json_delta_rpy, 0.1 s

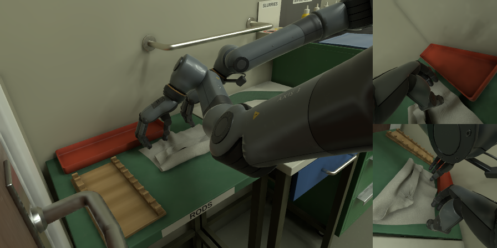R 650 -44 30, 6 0 -100, 49 87 3, 34, tips 17 21 124, 26 72 125, 6 73 125, -15 72 121. L 673 118 31, 1 3 -100, -42 -90 -3, 38, tips 17 -20 124, 26 -75 125, 6 -74 125, -15 -72 122. Camera 125 480 425, 66 -58 -48, -69 -72 -7

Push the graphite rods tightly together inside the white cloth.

{"left": {"position": {"x": 0.4, "y": 1.8, "z": -0.2}, "grip": 0.44}}
